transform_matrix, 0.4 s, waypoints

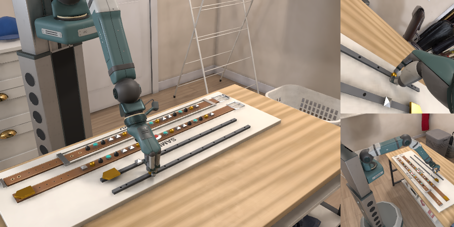R 667 -314 756, 1 -1 -100, 88 -48 1, 5, tips 15 32 125, 15 62 126, 7 44 74. Base. Camera 1165 -978 1382, -48 74 -47, 84 55 0
matrix: 0.479 0.878 0.009 0.667 0.878 -0.479 -0.006 -0.314 -0.001 0.011 -1.000 0.756; gripper: 0.005; thumb: 0.015 0.032 0.125; index: 0.015 0.062 0.126; middle: 0.007 0.044 0.074
base: 0.000 0.000 0.000

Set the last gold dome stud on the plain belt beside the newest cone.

matrix: 0.480 0.877 0.009 0.667 0.877 -0.480 -0.007 -0.314 -0.002 0.011 -1.000 0.761; gripper: 0.000; thumb: 0.015 0.037 0.123; index: 0.016 0.057 0.124; middle: 0.007 0.044 0.071
